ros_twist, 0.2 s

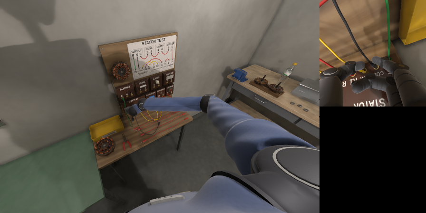R 919 -35 122, 71 3 -70, 20 95 25, 1, tips 0 -32 170, 15 7 176, -15 -25 120. Base. Head -20 45. Camera 134 -32 931, 66 -23 -72, -34 -94 0

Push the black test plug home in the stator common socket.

twist: {linear: {x: 0.000, y: 0.000, z: 0.000}, angular: {x: 0.00, y: 0.00, z: 0.00}}
gripper: {position: 0.000}
thumb: {thumb_x: 0.000, thumb_y: 0.000, thumb_z: 0.000}
index: {index_x: 0.000, index_y: -0.007, index_z: 0.001}
middle: {middle_x: 0.000, middle_y: 0.000, middle_z: 0.000}
cmd_vel: {linear: {x: 0.000, y: 0.000}, angular: {z: 0.00}}
head: {pan: 0.00, tilt: 0.00}
